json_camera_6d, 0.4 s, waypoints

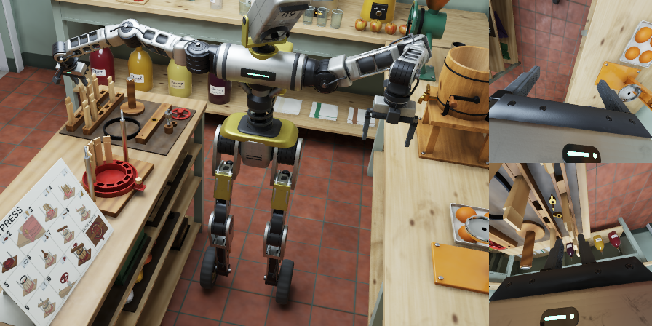R -674 -334 2229, 9 41 91, -96 -20 18, 28. L 405 -70 1544, -5 80 60, 98 17 -14, 110. Base. Camera 1273, 5 -80 -60
{"right": {"position": [-0.674, -0.334, 2.229], "rotation": [-0.252, 0.891, -0.377, -0.964, -0.196, 0.181], "gripper": 0.028}, "left": {"position": [0.405, -0.070, 1.544], "rotation": [0.211, -0.577, 0.789, 0.976, 0.168, -0.138], "gripper": 0.110}, "base": [0.000, 0.000, 0.000]}

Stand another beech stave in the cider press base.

{"right": {"position": [-0.678, -0.284, 2.266], "rotation": [-0.252, 0.891, -0.377, -0.964, -0.196, 0.181], "gripper": 0.028}, "left": {"position": [0.404, -0.070, 1.544], "rotation": [0.211, -0.577, 0.789, 0.976, 0.168, -0.138], "gripper": 0.110}, "base": [0.000, 0.000, 0.000]}
